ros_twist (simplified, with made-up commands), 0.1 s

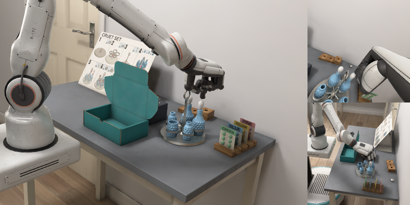R 581 -302 974, 34 5 -94, 93 -17 33, 0, tips 30 62 114, 24 68 177, 9 62 106, -14 57 94, -31 55 85. Base. Camera -476 -986 1388, 71 62 -35, 68 -73 8

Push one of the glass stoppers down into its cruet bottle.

twist: {linear: {x: -0.004, y: 0.002, z: -0.048}, angular: {x: 0.00, y: 0.00, z: 0.00}}
gripper: {position: 0.000}
thumb: {thumb_x: 0.000, thumb_y: 0.000, thumb_z: 0.000}
index: {index_x: 0.000, index_y: 0.000, index_z: 0.000}
middle: {middle_x: 0.000, middle_y: 0.000, middle_z: 0.000}
ring: {ring_x: 0.000, ring_y: 0.000, ring_z: 0.000}
little: {little_x: 0.000, little_y: 0.000, little_z: 0.000}
cmd_vel: {linear: {x: 0.000, y: 0.000}, angular: {z: 0.00}}
